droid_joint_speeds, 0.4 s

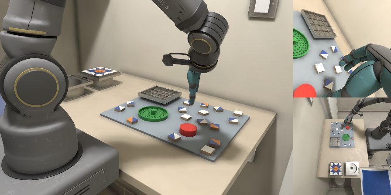R joints 21 7 -19 123 62 49 -109, 421 -134 128, 11 6 -99, 88 45 12, 58, tips 13 6 105, 18 75 106, 3 76 105. Torso joints 573. Base. Camera -130 -400 346, 74 57 -36, 62 -78 3

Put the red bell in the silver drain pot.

[0.09, 0.37, 0.08, 0.02, 0.40, -0.02, -0.54, 0.22, 0.000, 0.000, 0.000, 0.000, 0.000, 0.000, 0.000, 0.000, 0.000, 0.000, 0.000, 0.000, 0.000]
